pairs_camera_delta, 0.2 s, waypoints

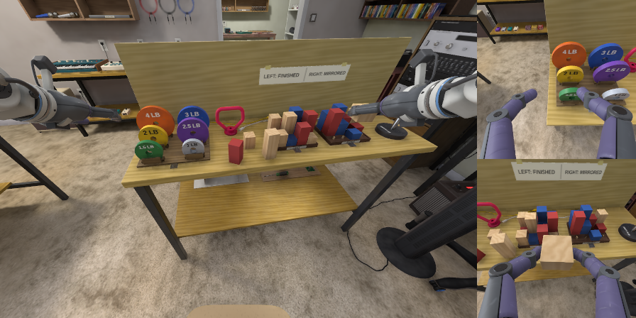R 317 -117 418, -3 -15 99, 100 -2 3, 37, tips 0 -27 146, 0 27 146. L -352 -101 419, -14 -8 99, 98 -12 13, 60, tips 0 39 146, 0 -37 147. Base. Head 0 41. Camera 422, 0 -75 -66

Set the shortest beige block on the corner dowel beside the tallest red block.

R: position x=+0 y=+0 z=+0 grip=-15 thumb thumb_x=+0 thumb_y=+8 thumb_z=-2 index index_x=+0 index_y=-13 index_z=-3 | L: position x=+0 y=+0 z=+0 grip=+1 thumb thumb_x=+0 thumb_y=+0 thumb_z=+0 index index_x=+0 index_y=+0 index_z=+0 | base forward=+12 left=-63 turn_left=+4.1
